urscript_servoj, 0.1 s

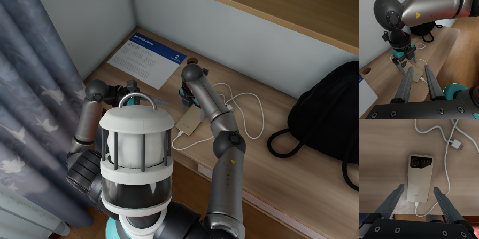R joints 79 -17 -80 44 -107 92 63, 444 150 50, -1 0 -100, -6 -100 0, 80. L joints 4 35 30 136 87 -97 159, 340 195 183, 50 -66 -57, -79 -61 1, 30. Torso joints 186. Camera -70 -190 1073, 39 31 -87, 55 -84 -5
servoj([1.3727, -0.2895, -1.3917, 0.7743, -1.8625, 1.5997, 1.1068]) # right
rq_move(0) # right
servoj([0.0699, 0.6081, 0.5255, 2.3655, 1.5199, -1.6875, 2.7786]) # left
rq_move(158) # left
set_torso([0.186])

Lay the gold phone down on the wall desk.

servoj([1.4461, -0.2860, -1.3534, 0.7953, -1.8234, 1.6695, 1.1204]) # right
